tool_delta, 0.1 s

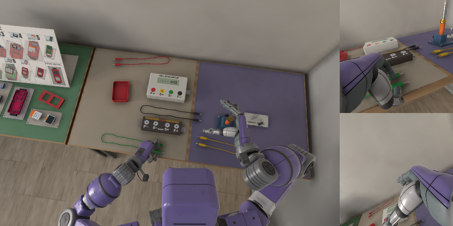R 154 705 234, -75 42 50, 54 -4 84, 96, tips 15 -12 123, 21 106 124, 4 106 125, -13 107 122. L -49 1063 181, 48 87 9, -18 20 -96, 10, tips 18 -29 107, 18 -64 108, 6 -44 74, -10 -40 66. Base. Camera 1068, 1 94 33, 100 -1 0

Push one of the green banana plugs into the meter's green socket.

R500500500 L496502507500500500501t500500500i500500500m500500501r500499501 B500500500
